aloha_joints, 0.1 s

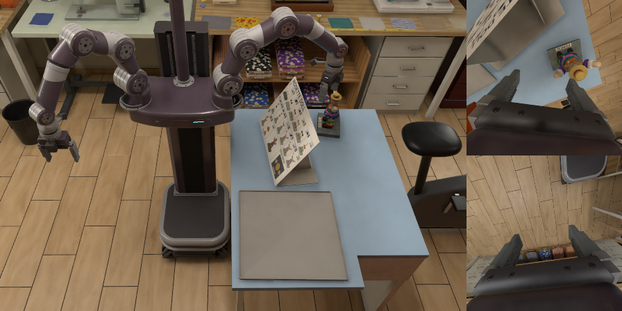R joints 43 9 37 96 0 39 -43, 322 -432 248, 0 0 -100, 0 100 0, 94. L joints 103 22 30 75 3 52 -55, -29 627 274, 4 3 -100, -76 65 -1, 94. Torso joints 813. Base. Camera 1305 183 1374, -66 2 -75, 1 100 1
[1.793, 0.385, 0.525, 1.307, 0.052, 0.909, -0.956, 1.00, 0.748, 0.148, 0.639, 1.674, -0.002, 0.680, -0.747, 1.00, 0.813, 0.000, 0.000, 0.000]

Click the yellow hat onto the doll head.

[1.736, 0.318, 0.557, 1.382, -0.003, 0.878, -0.874, 1.00, 0.749, 0.148, 0.639, 1.675, 0.000, 0.681, -0.749, 1.00, 0.813, 0.000, 0.000, 0.000]
